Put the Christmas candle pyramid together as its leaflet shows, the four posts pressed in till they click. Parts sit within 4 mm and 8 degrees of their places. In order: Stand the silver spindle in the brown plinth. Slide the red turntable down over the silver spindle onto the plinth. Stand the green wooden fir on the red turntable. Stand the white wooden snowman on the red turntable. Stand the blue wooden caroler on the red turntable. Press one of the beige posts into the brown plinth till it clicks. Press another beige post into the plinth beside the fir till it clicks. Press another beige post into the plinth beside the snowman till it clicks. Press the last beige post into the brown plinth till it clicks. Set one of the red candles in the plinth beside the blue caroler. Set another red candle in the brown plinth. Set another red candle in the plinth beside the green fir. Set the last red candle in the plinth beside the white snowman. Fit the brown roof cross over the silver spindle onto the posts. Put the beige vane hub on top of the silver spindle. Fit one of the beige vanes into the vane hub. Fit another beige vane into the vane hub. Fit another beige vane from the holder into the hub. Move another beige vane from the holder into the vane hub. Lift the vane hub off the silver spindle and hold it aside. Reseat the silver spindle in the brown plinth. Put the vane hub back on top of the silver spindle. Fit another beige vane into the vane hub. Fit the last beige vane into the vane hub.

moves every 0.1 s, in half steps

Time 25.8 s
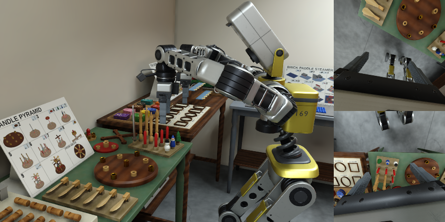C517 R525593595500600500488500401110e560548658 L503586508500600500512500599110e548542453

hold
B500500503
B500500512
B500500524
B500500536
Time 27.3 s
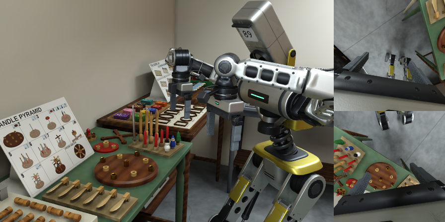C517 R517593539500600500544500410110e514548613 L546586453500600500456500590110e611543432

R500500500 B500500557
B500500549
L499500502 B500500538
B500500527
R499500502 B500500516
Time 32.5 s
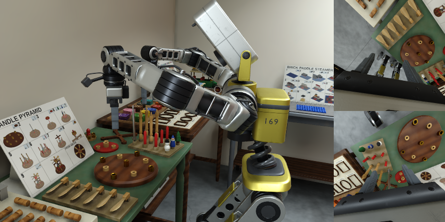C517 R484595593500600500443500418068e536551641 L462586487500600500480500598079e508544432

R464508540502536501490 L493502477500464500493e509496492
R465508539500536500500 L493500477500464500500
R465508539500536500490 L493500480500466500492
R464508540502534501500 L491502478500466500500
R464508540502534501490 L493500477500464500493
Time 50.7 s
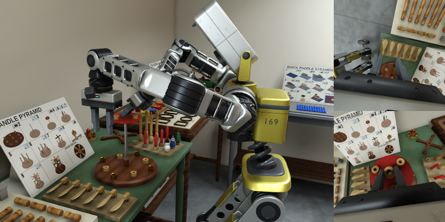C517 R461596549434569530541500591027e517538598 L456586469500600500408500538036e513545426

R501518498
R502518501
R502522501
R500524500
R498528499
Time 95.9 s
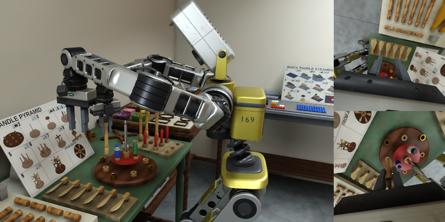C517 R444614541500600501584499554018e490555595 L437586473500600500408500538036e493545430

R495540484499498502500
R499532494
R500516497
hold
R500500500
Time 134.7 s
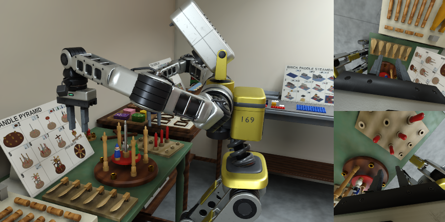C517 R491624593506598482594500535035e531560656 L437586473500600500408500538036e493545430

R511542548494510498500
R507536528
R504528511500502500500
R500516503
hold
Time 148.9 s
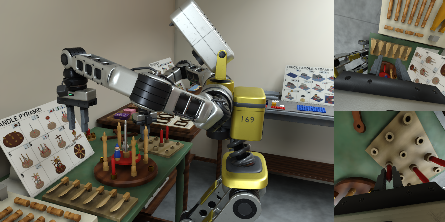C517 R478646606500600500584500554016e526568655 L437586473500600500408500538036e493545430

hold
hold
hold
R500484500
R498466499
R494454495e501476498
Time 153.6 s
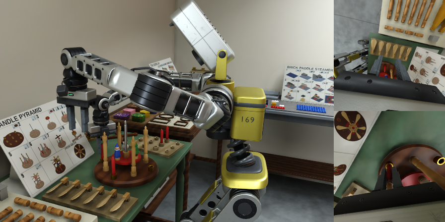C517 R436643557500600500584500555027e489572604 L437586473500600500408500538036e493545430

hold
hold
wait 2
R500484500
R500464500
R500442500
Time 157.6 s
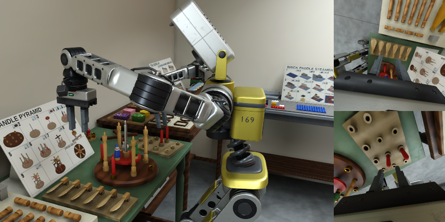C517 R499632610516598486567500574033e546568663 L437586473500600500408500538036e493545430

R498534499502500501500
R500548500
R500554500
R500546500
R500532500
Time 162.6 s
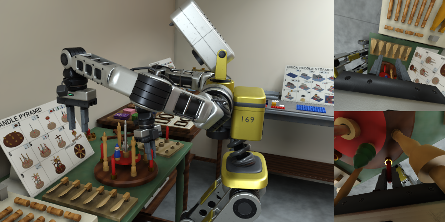C517 R490641538515598486567500574013e492569615 L437586473500600500408500538036e493544430

R502516501
hold
hold
hold
R500502500501500498514
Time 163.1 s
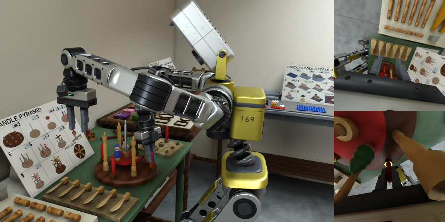C517 R490643539515598486567500574015e492570615 L437586473500600500408500538036e493544430

hold
hold
hold
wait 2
R501482498
R501464498
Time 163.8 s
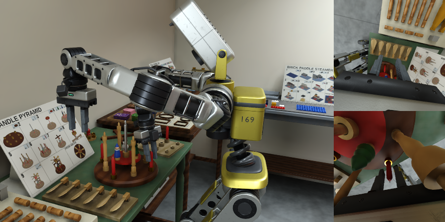C517 R490640538516598487567499574027e492569615 L437586473500600500408500538036e493544430

R500444500
R500430503
R506436515
R514454528
R525476547
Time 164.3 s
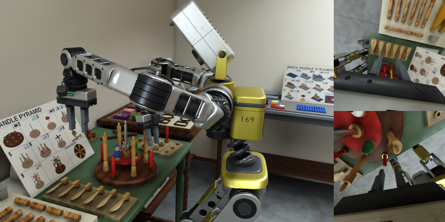C517 R492625543515598487567500574027e495561619 L437586473500600500408500538036e493544430

R535492567500498500503
R541500582
R545504590
R542504593
R537502594
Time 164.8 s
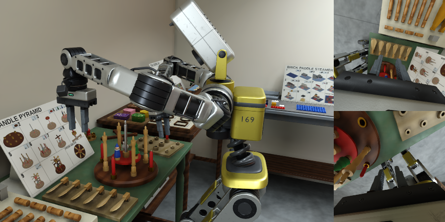C517 R503625567515598486566500575030e509561641 L437586473500600500408500538036e493545430

R531502594
R523504595e598508572
R516504598e604510562
R508502599501500498503e606518553
R501502601e599518538
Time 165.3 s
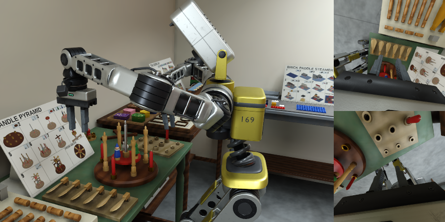C517 R508626593515598486566500575033e537565660 L437586473500600500408500538036e493545430

R495504602
R491504604
R489504600
R490510583
R491516564
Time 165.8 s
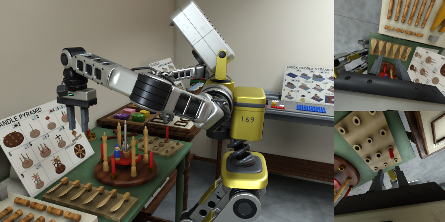C517 R506628619516598486566500575033e558570664 L437586473500600500408500538036e493545430

R495522539
R498524516
R499516504
R499506502
hold
hold
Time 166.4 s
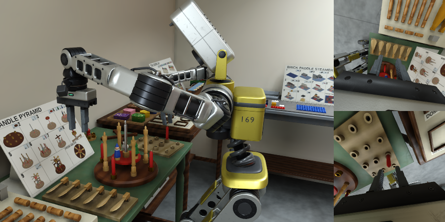C517 R506632622516598487566500575033e560571665 L437586473500600500408500538036e493545430

hold
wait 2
R500514500499502502500
R500532500
R502548501
R500554500
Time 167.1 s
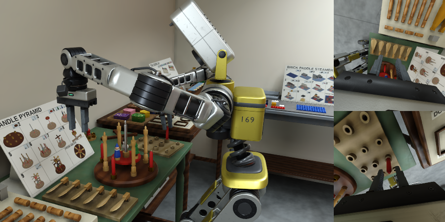C517 R506640622515598486567500574033e560573665 L437586473500600500408500538036e493545430

R500546500
R500530500
R500514500500500500500
hold
hold
R500500500500500500467
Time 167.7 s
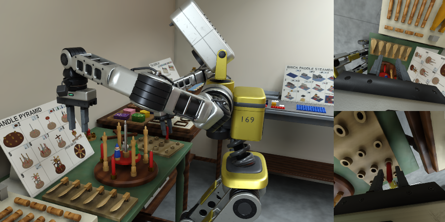C517 R506646622515598486567500574033e558574664 L437586473500600500408500538036e493545430

hold
hold
hold
hold
hold
R500484500
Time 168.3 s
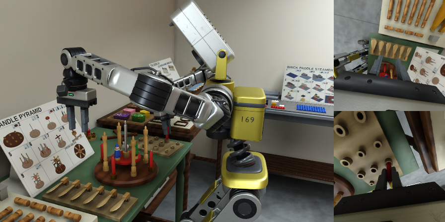C517 R506645622515598486567500574013e558574664 L437586473500600500408500538036e493545430

R498468499
R495456494
R491452486500502500500
R480462470500504500500e468484496
R468478453500508500500e446480494
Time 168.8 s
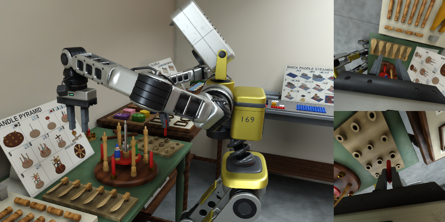C517 R503634617515598486569500573013e556571664 L437586473500600500408500538036e493544430

R455488438500510500500
R446492426498512499500
R444494419498512499500
R442494418499512502500
R442494418499514502500e410486456
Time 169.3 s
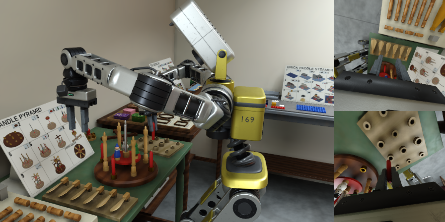C517 R488632596513598484577500564013e532568658 L437586473500600500408500538036e493544430

R442494418500514500500
R445494420500512500500
R447496424499512502500
R456504439499510502500
R467512455499506502500
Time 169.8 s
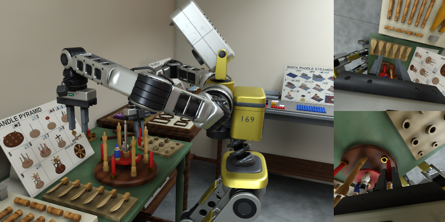C517 R474632576512598482583500556013e511566644 L437586473500600500408500538036e493544430

R482518474499504502500
R493522490
R497516498
hold
hold
hold
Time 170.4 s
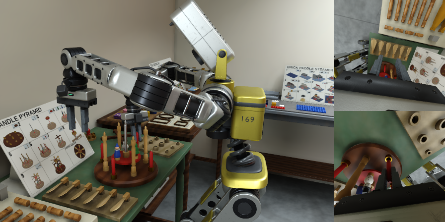C517 R472636574511598482584501555013e508568641 L437586473500600500408500538036e493544430

hold
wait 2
R500506500503500500500
R502512501
R502514501
R500514500
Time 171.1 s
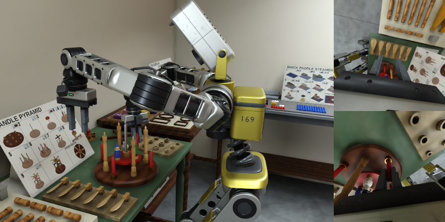C517 R472638574511598483584500555013e507569640 L437586473500600500408500538036e493544430

R500516500
R500518500
R500518500
R500516500
R500510500
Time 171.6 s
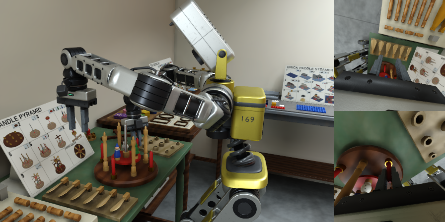C517 R472643574511598483584500555013e507571640 L437586473500600500408500538036e493544430

hold
hold
R500502500500500500514
hold
hold
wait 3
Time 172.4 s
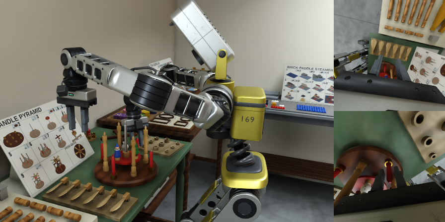C517 R472643574511598483584500555027e507571640 L437586473500600500408500538036e493544430

R500484500
R500466500
R500446500e504464501
R499434502e506464502
R496440509e508472503
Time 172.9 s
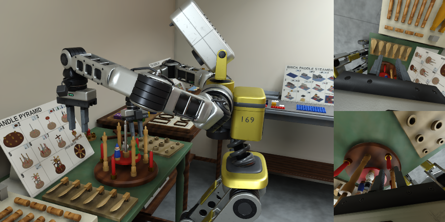C517 R472630574511598483584500555027e508565641 L437586473500600500408500538036e493545430

R491458521502502501500
R484484538503504502500
R475506556506504502503
R469524574506506502500
R464530583506506505500
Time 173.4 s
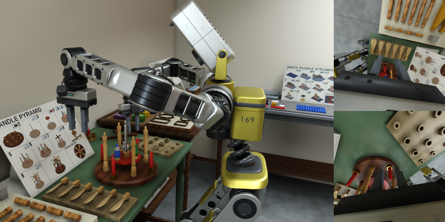C517 R465630589508599487586500551030e512564645 L437586473500600500408500538036e493545430

R463532588506506505500
R463532588508506503504
R462532589509508504500
R462530589509508504500
R463532588508506503500
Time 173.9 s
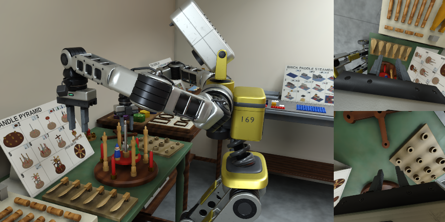C517 R455638614504600493589499545034e516568648 L437586473500600500408500538036e493545430

R462532586506506505503
R463530585508506506500
R465530582509506504500
R470532565508506503500
R478532549505504504500
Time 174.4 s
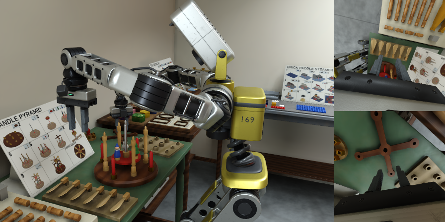C517 R446646634501600499591500541037e515573647 L437586473500600500408500538036e493545430

R489530527
R496526509
R497516500
hold
R500500500
hold
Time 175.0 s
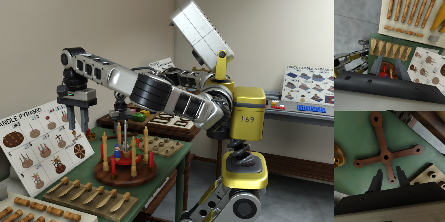C517 R445652637500600500592500540037e513576646 L437586473500600500408500538036e493545430

hold
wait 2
R498508499
R498518499501502498500
R500528497
R500532500500500500500
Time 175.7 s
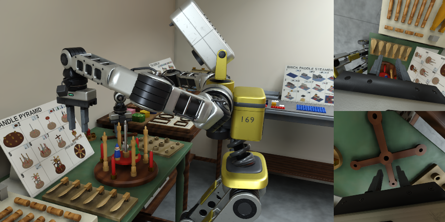C517 R445656637500600501592499539037e512578645 L437586473500600500408500538036e493545430

R500526500
R500518500
R500508500
hold
R500500500500500500463
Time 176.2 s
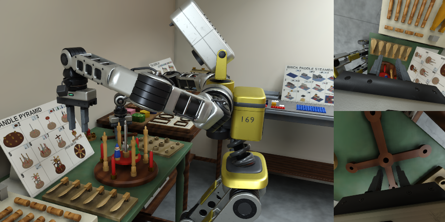C517 R445660637500600500592500540037e512580645 L437586473500600500408500538036e493545430

hold
hold
hold
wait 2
R500484500e497482500
R500464500e504474505
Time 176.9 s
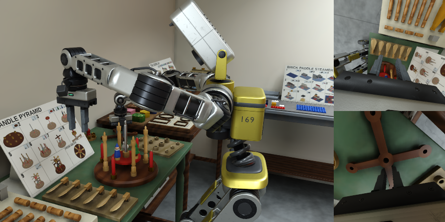C517 R445659637500600500592500540017e512579645 L437586473500600500408500538036e493545430

R498442499
R501428498
R503426492
R508432486
R511440479
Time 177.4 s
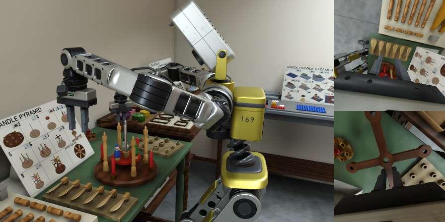C517 R446639635500600500592500540017e515570647 L437586473500600500408500538036e493545430

R513444473
R518452463
R522458454
R528462443500498500500
R533466434
